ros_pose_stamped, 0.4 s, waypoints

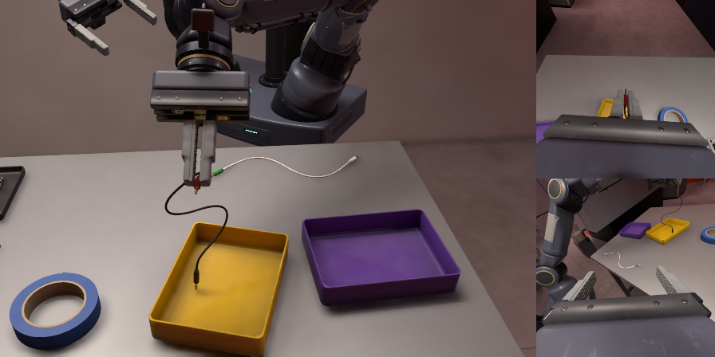R 438 -42 223, 2 92 -38, 97 -12 -22, 110. L 746 370 231, 68 42 -60, 52 -85 0, 6. Camera 1125 699 571, -70 -43 -57, -53 85 1
right_pose: {position: {x: 0.4379, y: -0.0419, z: 0.2229}, orientation: {x: -0.661, y: -0.505, z: -0.347, w: 0.433}}
right_gripper: {position: 0.1100}
left_pose: {position: {x: 0.7460, y: 0.3703, z: 0.2314}, orientation: {x: -0.861, y: -0.244, z: -0.430, w: 0.121}}
left_gripper: {position: 0.0064}

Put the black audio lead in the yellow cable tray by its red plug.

right_pose: {position: {x: 0.4381, y: -0.0419, z: 0.2228}, orientation: {x: -0.661, y: -0.505, z: -0.348, w: 0.433}}
left_pose: {position: {x: 0.7334, y: 0.4020, z: 0.0769}, orientation: {x: -0.916, y: -0.208, z: -0.334, w: 0.076}}
left_gripper: {position: 0.0004}
